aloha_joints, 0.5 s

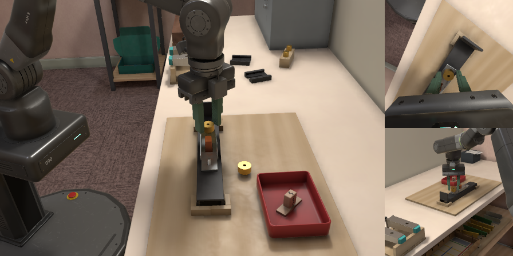R joints -2 43 64 0 73 -147, 647 -46 74, 0 0 -100, 52 86 0, 35. Torso joints 344. Camera 889 -666 482, -35 77 -53, 92 38 -6
[-0.033, 0.748, 1.125, 0.002, 1.271, -2.565, 0.32, 0.344]

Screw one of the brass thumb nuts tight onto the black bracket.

[-0.032, 0.748, 1.125, 0.002, 1.272, -2.445, 0.18, 0.344]
